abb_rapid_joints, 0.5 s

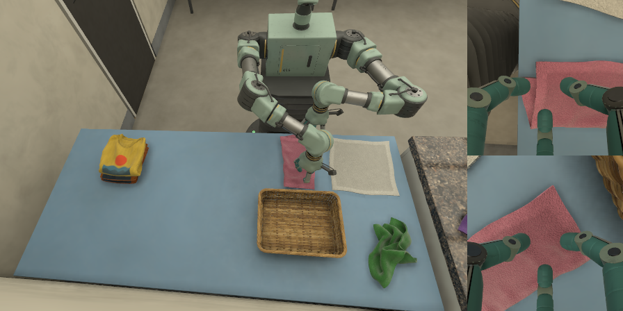R joints 103 -1 -113 69 -96 87 -75, 554 44 866, 2 0 -100, 40 -92 1, 37, tips 0 -27 146, 23 13 147, -23 13 147. L joints 94 27 -89 130 -122 110 104, 352 80 893, 1 0 -100, 81 59 1, 37, tips 0 27 147, 23 -14 147, -23 -14 147. Torso joints 280. Base. Camera 1026 -159 1835, -49 -10 -87, -8 99 -7
T_ROB_R: MoveAbsJ [102.5,-0.6,-113.0,68.7,-96.0,87.2,-75.1], vmax, fine, tool0;
T_ROB_R: g_MoveTo 37.3;
T_ROB_R: Set_thumb [0.0,-26.6,146.2];
T_ROB_R: Set_index [23.2,13.5,147.0];
T_ROB_R: Set_middle [-22.9,13.2,146.6];
T_ROB_L: MoveAbsJ [93.8,27.1,-88.7,130.3,-121.9,110.0,104.1], vmax, fine, tool0;
T_ROB_L: g_MoveTo 37.5;
T_ROB_L: Set_thumb [0.0,26.8,146.9];
T_ROB_L: Set_index [22.8,-13.6,147.0];
T_ROB_L: Set_middle [-23.1,-13.5,146.5];
Set_torso [280.4];
Set_base [0.0,0.0,0.0];

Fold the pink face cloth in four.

T_ROB_R: MoveAbsJ [102.7,-5.1,-113.5,64.1,-95.3,87.8,-96.0], vmax, fine, tool0;
T_ROB_R: g_MoveTo 37.1;
T_ROB_R: Set_thumb [0.0,-26.7,146.2];
T_ROB_R: Set_index [23.4,13.5,146.9];
T_ROB_R: Set_middle [-22.4,12.8,146.5];
T_ROB_L: MoveAbsJ [92.7,28.8,-89.6,130.5,-121.9,107.8,99.4], vmax, fine, tool0;
T_ROB_L: Set_index [22.8,-13.8,147.0];
T_ROB_L: Set_middle [-23.2,-13.7,146.5];
Set_base [-0.2,0.0,0.0];
